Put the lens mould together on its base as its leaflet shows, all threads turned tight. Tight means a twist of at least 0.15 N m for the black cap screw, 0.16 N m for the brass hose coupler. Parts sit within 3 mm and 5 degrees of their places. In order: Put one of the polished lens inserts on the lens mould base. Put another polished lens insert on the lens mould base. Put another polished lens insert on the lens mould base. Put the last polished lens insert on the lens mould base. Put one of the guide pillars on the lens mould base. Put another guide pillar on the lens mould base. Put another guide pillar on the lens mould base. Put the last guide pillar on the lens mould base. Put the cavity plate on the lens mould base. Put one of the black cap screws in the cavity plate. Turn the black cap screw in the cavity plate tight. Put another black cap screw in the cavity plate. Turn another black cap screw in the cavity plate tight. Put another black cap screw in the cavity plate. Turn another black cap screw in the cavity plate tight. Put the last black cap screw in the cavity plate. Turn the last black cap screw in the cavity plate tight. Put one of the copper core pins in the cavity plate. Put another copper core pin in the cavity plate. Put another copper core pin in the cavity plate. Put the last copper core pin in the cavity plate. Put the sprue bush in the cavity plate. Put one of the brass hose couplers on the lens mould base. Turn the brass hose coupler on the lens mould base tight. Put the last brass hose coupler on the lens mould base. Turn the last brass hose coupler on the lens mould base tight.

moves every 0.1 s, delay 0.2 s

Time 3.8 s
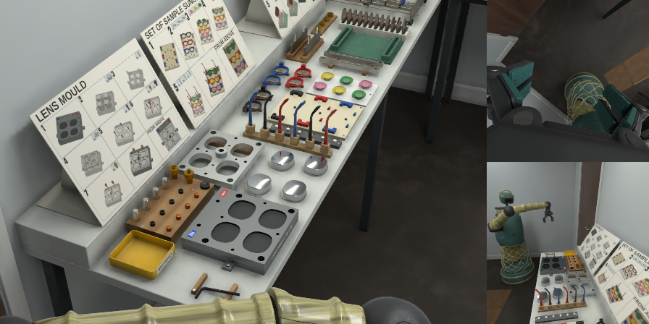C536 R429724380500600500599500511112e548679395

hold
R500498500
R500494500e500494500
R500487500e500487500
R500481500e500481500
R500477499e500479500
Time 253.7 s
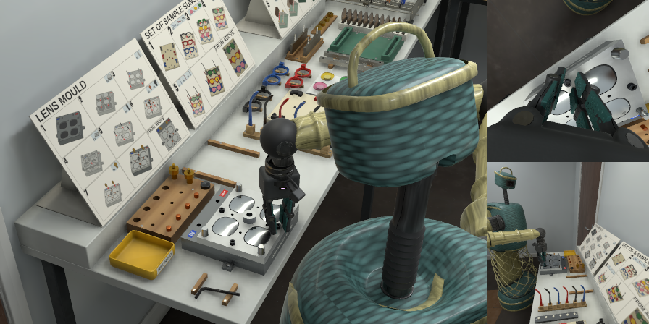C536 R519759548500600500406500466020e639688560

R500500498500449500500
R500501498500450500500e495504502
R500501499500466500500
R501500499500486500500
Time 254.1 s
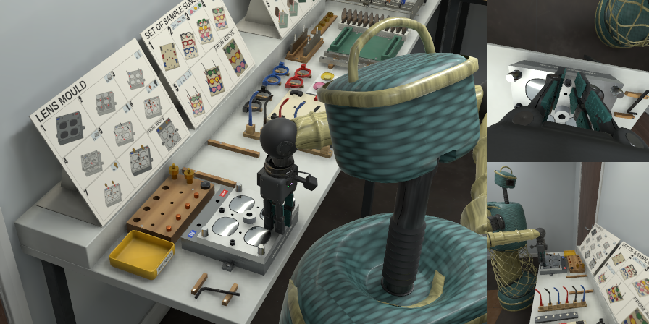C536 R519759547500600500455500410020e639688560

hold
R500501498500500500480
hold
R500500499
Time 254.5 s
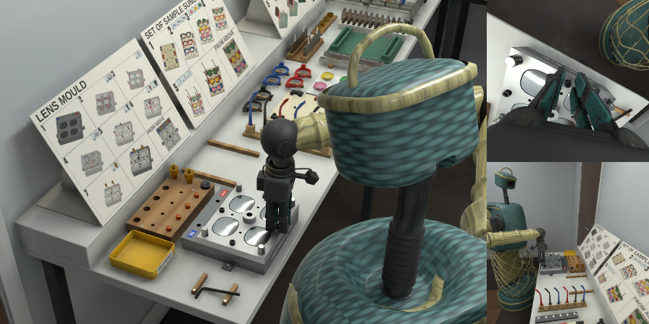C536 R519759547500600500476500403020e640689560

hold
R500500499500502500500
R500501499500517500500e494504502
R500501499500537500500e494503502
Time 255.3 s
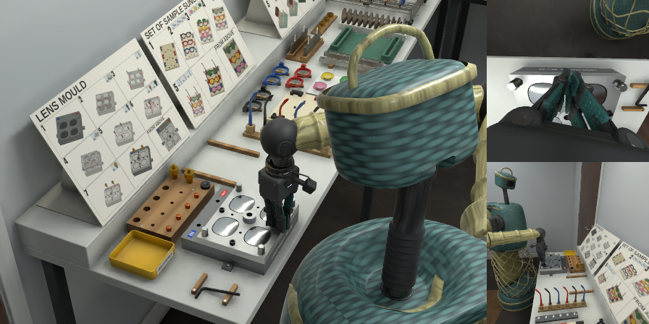C536 R519759547500600500428500431003e640688559

R500501499500551500500e494503502
R500501499500552500500
R500501499500552500500e494502502
R500501499500551500500
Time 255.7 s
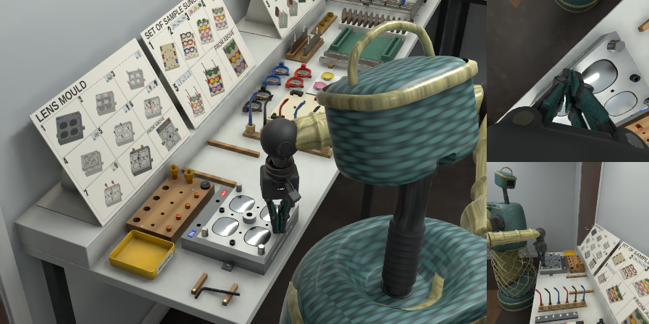C536 R519759547500600500400500500003e639688560

R500501499500551500500e494504502
R500501499500551500500
R500501499500551500500e494502502
R500501499500551500500e494502502
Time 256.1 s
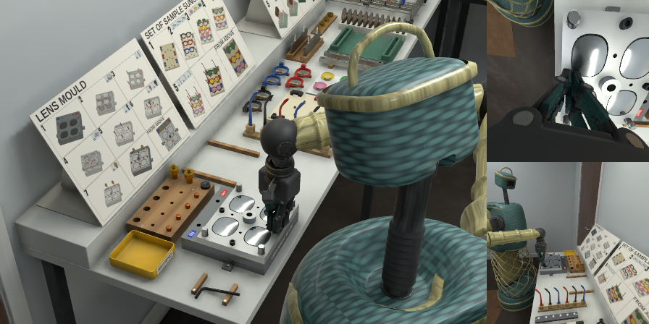C536 R519759547500600500428500570003e639687559

R500501499500552500500e494503502
R500501499500552500500e494502502
R500501499500551500500e494502502
R500501499500551500500e493502502
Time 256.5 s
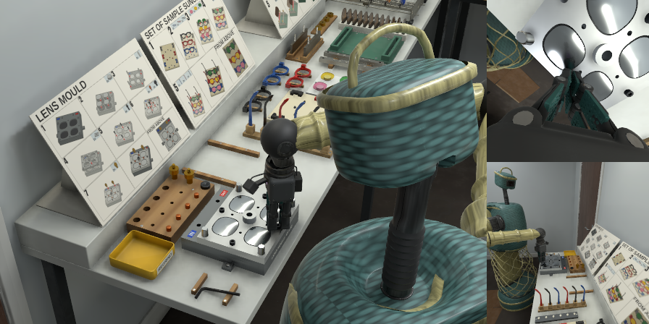C536 R519759547500600500497500600003e639687559

R500501499500551500500e493502502
R500501499500551500500e493502502
R500501499500551500500e494503503
R500501499500552500500
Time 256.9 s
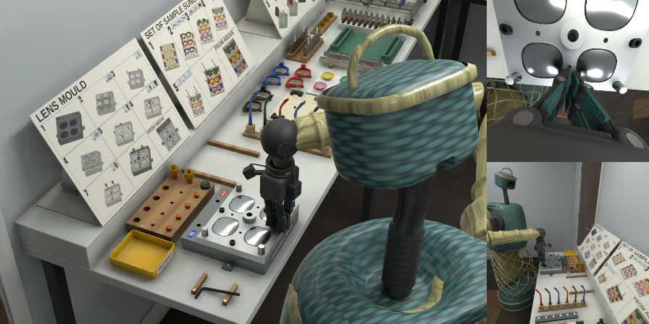C536 R519759547500600500567500574003e639686559

R500501499500552500500e493501502
R500501499500551500500e494505502
R500501499500551500500
R500501499500551500500e493500502
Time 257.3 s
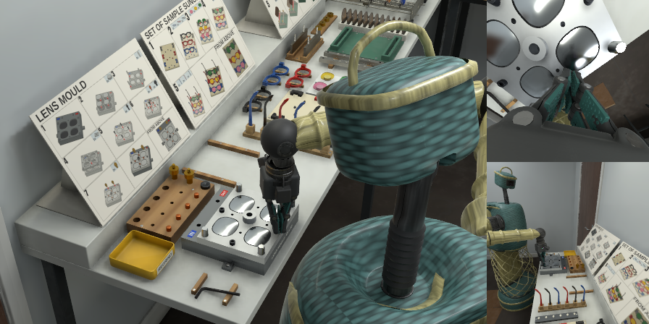C536 R519759547500600500600500507003e639685559

R500501499500551500500e494503502
R500501499500540500500
R500501499500520500500
hold
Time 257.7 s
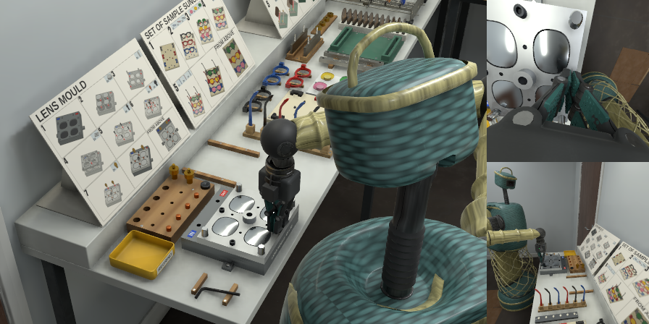C536 R519759547500600500578500437003e639685559

hold
R500501499500500500514
hold
hold
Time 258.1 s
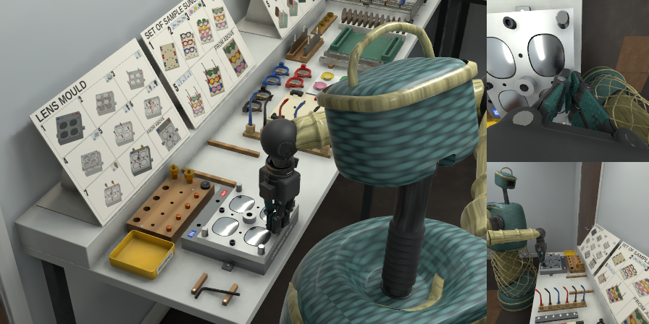C536 R519759547500600500571500430004e639684559

R500500499
R500500499500496500500
R500500499500478500500e494505502
R500500499500460500500e494508503
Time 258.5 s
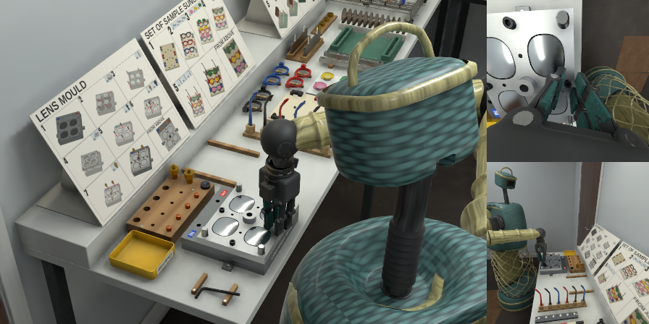C536 R519759547500600500572500430020e639684559

R500500499500451500500
R500500499500449500500e494503502
R500501498500448500500e495506502
R500500499500449500500e495508503
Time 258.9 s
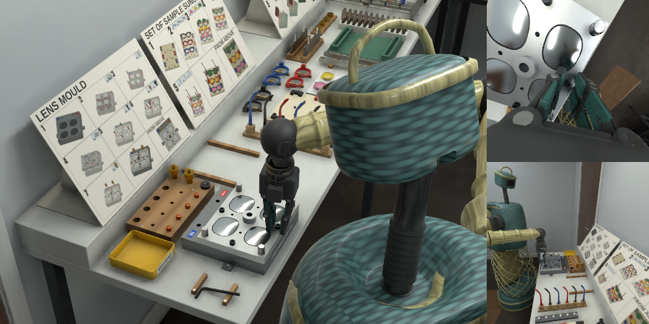C536 R519759548500600500598500482020e639685559

R500499499500449500500
R500501499501449500500e494503502
R500501499501449500500e495506502
R501500499500449500500
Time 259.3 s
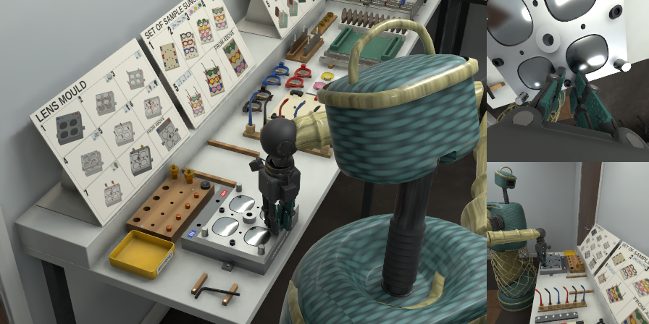C536 R519759548500600500583500555020e639686559

R500499499500448500500e495504502
R500500498500448500500
R500500498500449500500e495508503
R500500499500449500500
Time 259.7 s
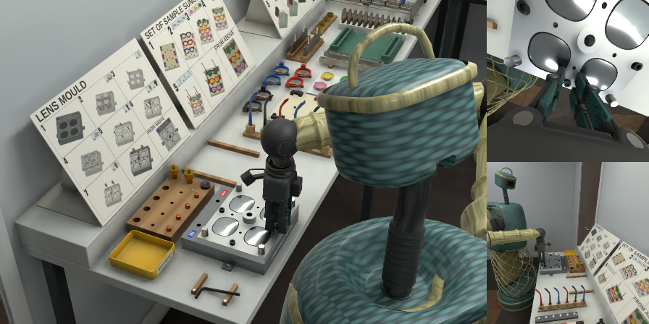C536 R519759548500600500521500598020e639686559

R500501499500449500500e494504502
R500501499500449500500e494507502
R500500499500449500500
R500500499500449500500e494502502
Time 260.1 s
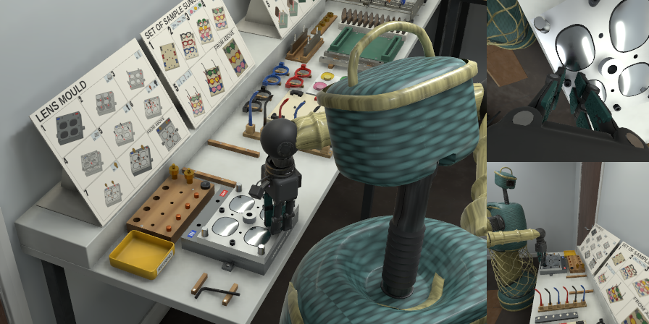C536 R519759547500600500448500585020e639687559

R500501498500449500500e494505502
R500500499500448500500e495508503
R500499499500448500500
R500501499500449500500e494503502
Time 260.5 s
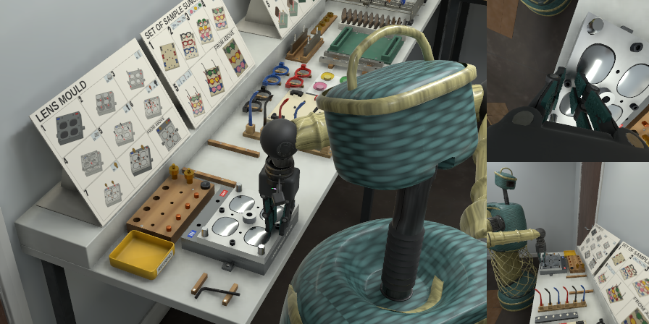C536 R519759547500600500403500525020e639688559

R500501498500449500500e495507502
R500499499500449500500
R501499499500449500500e495502502
R500501499500449500500e495505502
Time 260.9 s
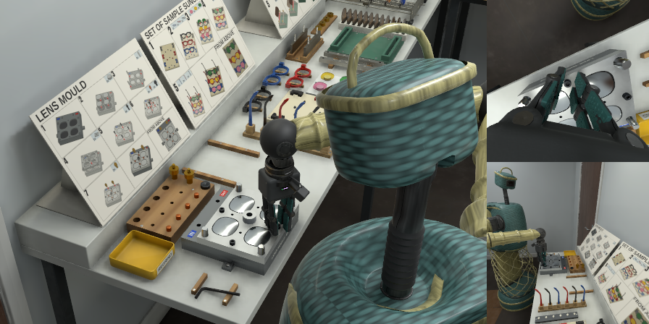C536 R519759547500600500413500451020e639689560

R500500499500449500500e495505502
R500500499500464500500
R500500498500485500500
R500500499
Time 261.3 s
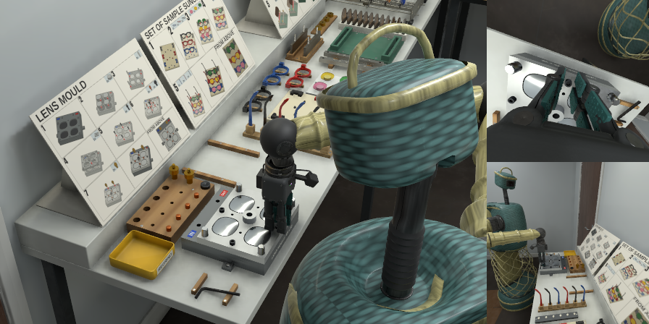C536 R519759548500600500469500405020e639689560

R500501499500500500480
hold
hold
hold
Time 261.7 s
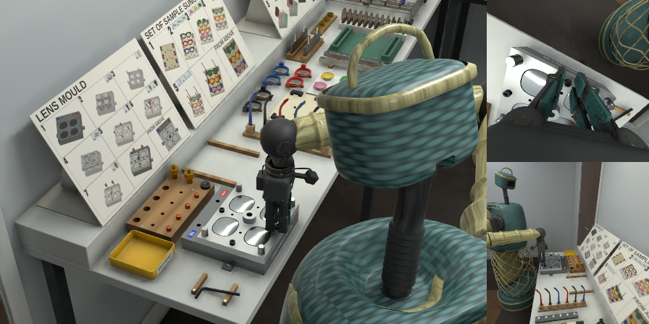C536 R519759547500600500475500403012e639689560

hold
R500500499500515500500e495504502
R500500499501536500500e495503502
R500500499501548500500e495502502
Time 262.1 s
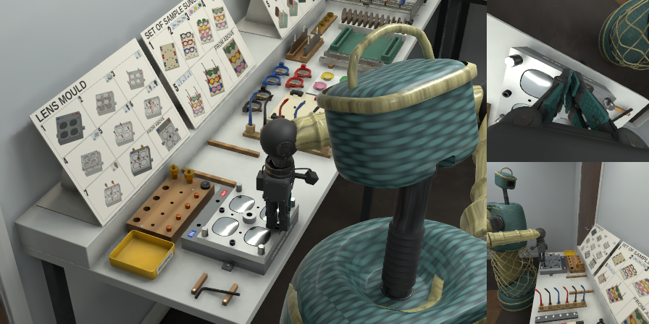C536 R519759547500600500473500404003e639689560

R500500499500551500500e495501502
R500500499500551500500e495502502
R500500499500551500500e495502502
R500500499501551500500e494503503
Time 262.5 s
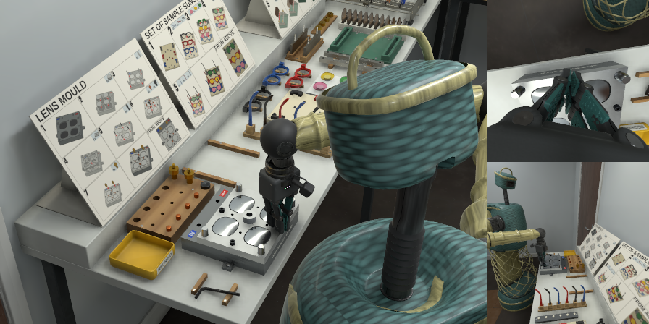C536 R519759547500600500417500444003e639688559

R500500499501551500500
R500500499500552500500e494501502
R500500499500552500500
R500500499500551500500e494503502
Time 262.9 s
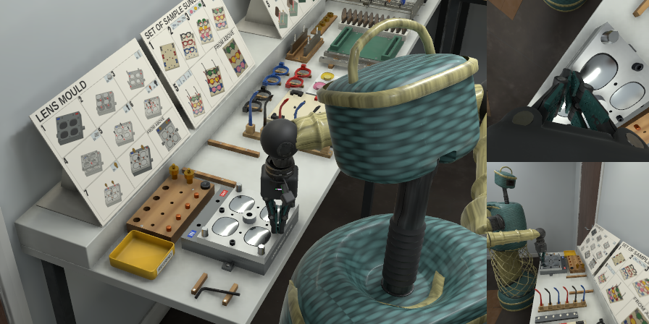C536 R519759547500600500401500517003e639688560

R500500499500551500500
R500500499500551500500e494503502
R500500499500551500500
R500500499500552500500e494502502
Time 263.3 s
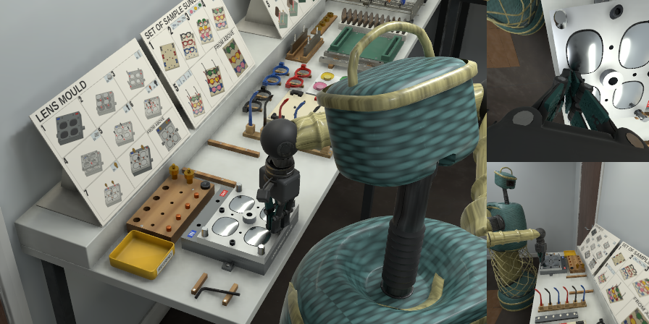C536 R519759547500600500441500581003e639687559

R500500499500552500500e494502502
R500500499500551500500e494502502
R500500499500551500500e494501502
R500500499500551500500e494502502
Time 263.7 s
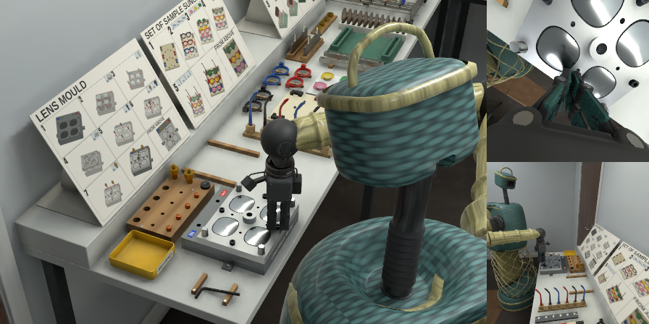C536 R519759547500600500514500599003e639687559

R500500499500551500500e494502502
R500500499500551500500e493501502
R500500499500551500500e493501502
R500500499500552500500e493502502
